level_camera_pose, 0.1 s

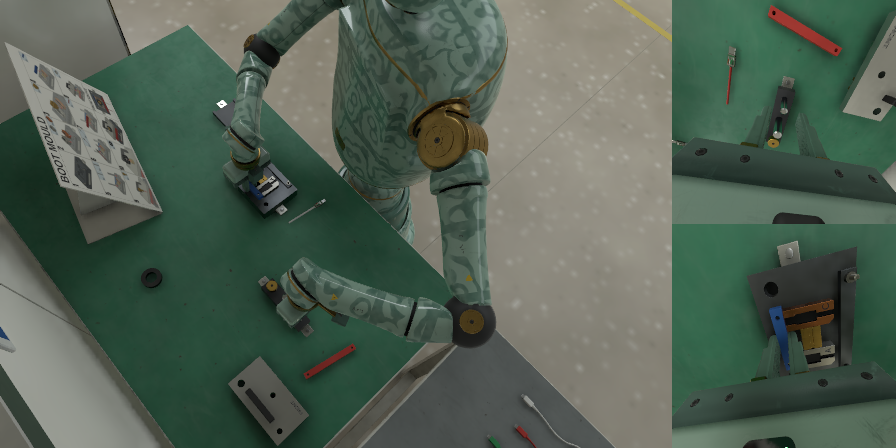R -116 1117 620, 0 100 0, 73 0 68, 13. L 32 1043 268, 1 100 1, -72 1 -69, 36. Base. Camera 1162, 9 90 42, 99 -10 0
R471779405500600500573500568013 L508761317501600501428501431036 B500500500

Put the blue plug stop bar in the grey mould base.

R471780405500600500573500568023 L507763317
